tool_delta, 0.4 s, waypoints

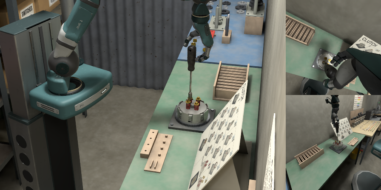R 176 737 1599, -50 80 34, 66 60 -45, 54, tips 15 12 124, 24 81 125, 6 81 125. Base. Camera 1041, -1 50 86, 100 2 0

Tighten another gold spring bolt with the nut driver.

R503499501500436416500t500500500i500501500m500500500 B500500500
